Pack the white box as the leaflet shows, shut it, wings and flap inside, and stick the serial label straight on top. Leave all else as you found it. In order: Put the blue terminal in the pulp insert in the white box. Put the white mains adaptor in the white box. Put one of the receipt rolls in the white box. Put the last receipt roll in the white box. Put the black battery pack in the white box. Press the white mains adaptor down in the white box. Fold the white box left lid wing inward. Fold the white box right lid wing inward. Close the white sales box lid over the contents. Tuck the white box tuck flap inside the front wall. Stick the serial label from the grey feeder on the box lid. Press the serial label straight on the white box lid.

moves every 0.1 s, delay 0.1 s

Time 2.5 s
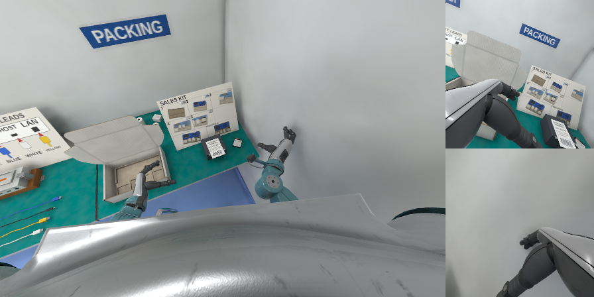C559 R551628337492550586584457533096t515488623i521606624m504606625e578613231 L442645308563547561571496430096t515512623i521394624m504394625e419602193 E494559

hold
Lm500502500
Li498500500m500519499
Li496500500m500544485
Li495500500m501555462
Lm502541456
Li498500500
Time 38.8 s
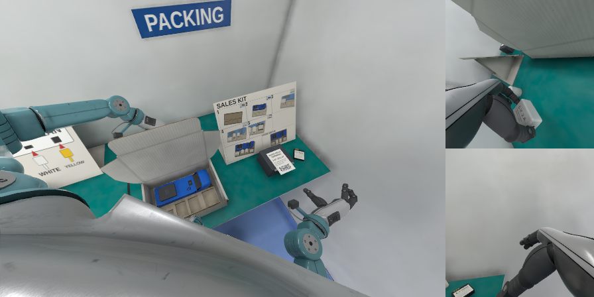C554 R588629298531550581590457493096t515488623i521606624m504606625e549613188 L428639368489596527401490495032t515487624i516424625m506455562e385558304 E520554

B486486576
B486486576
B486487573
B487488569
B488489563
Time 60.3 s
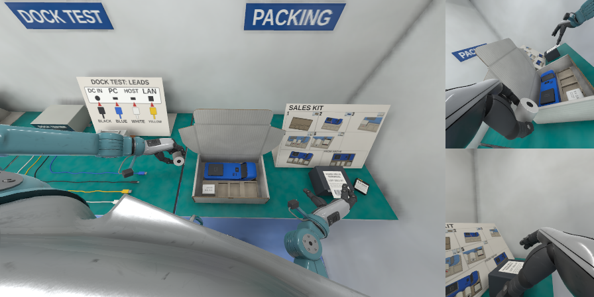C554 R588629298531550581590457493096t515488623i521606624m504606625e550613189 L457630332530595509417530453022t516479624i516429625m506455563e375547288 E520554

L548503480508511512500e518524526
L549505481508511512500
L547508483509511512500
L543513482508511513500
L538516483508512513500
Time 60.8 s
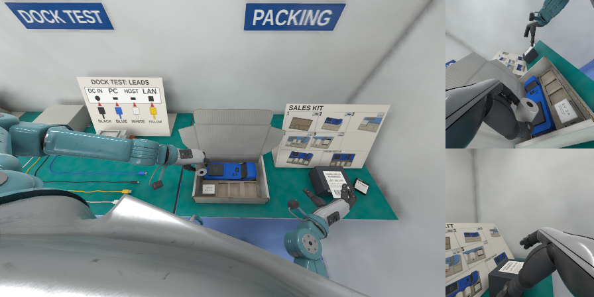C554 R588630298531550581590457493096t515488623i521606624m504606625e550613189 L481633322511597519405516474022t516479624i516429625m506455563e386561302 E520554

L534520484508512512500
L530524485507512512500e543526521
L525528485507512512500e543523518
L519531488507511511500
L513532490505509509500
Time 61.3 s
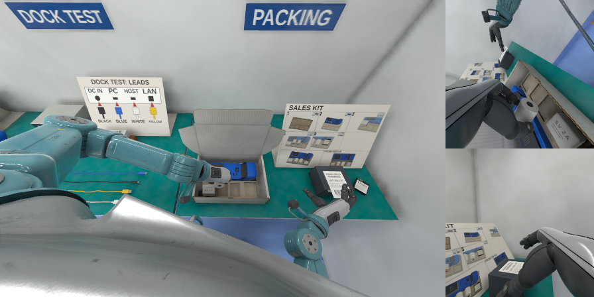C554 R588629298531550581590457493096t515488623i521606624m504606625e550613189 L498645314494594533400495497022t516479624i516429625m506455563e408577314 E520554

L507526493503507507500
L503513497
hold
hold
hold
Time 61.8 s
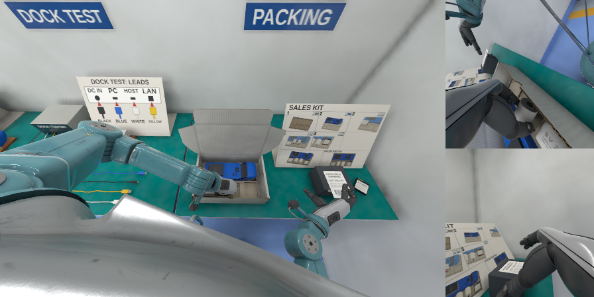C554 R588629298531550581590457493096t515488623i521606624m504606625e550613189 L501655311489591539401485507022t516479624i516429625m506455563e418583315 E520554

hold
L500502499
L499505499500499500500
L499507499
L500507500
L501507500
